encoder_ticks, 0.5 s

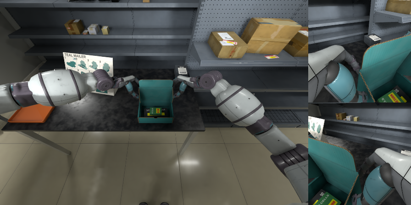R joints 48 42 -35 103 62 -56 31, 705 -124 910, -12 52 -85, 97 24 1, 48, tips 20 23 153, 30 92 154, 5 92 154. L joints 88 54 -92 104 65 -28 57, 704 100 909, -11 -52 -85, -97 22 -1, 48, tips 21 -24 153, 30 -92 154, 6 -92 154. Torso joints 510. Base. Head 0 52. Camera 169 0 1475, 62 0 -78, 0 -100 0
2593,2524,1651,3224,2759,1411,2396,48,20,23,153,30,92,154,5,92,154,3052,2659,997,3236,2783,1732,2695,48,21,-24,153,30,-92,154,6,-92,154,510,0,0,2048,2048,2636

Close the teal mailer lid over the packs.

2579,2540,1628,3241,2796,1412,2298,48,22,24,153,30,91,154,5,92,154,3057,2660,961,3250,2840,1744,2564,49,22,-24,153,30,-92,154,6,-92,154,511,0,0,2048,2048,2636
